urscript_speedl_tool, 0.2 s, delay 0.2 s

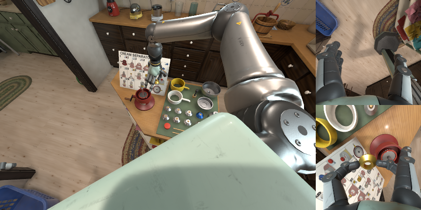R -13 533 532, 0 100 0, -66 1 -76, 35, tips 0 -29 130, 23 84 143, 0 25 131, -23 79 145. L -525 374 -22, 0 100 0, 88 0 48, 126, tips 0 76 145, 23 -74 147, 0 -74 147, -23 -74 147. Base. Head -29 57. Camera 739, 0 84 54, 100 0 0

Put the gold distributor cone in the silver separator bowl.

speedl(in_tool([-0.097, 0.162, 0.016, 0.00, 0.00, 0.00]), a=5) # right
rq_move(213) # right
set_thumb([0.000, 0.000, 0.000]) # right
set_index([0.000, 0.000, 0.000]) # right
set_middle([0.000, 0.000, 0.000]) # right
set_ring([0.000, 0.000, 0.000]) # right
speedl(in_tool([0.001, -0.004, 0.002, 0.00, 0.00, 0.00]), a=5) # left
rq_move(0) # left
set_thumb([0.000, 0.000, 0.000]) # left
set_index([0.000, 0.000, 0.000]) # left
set_middle([0.000, 0.000, 0.000]) # left
set_ring([0.000, 0.000, 0.000]) # left
set_base([0.000, 0.000, 0.00])
set_head([0.00, 0.00])
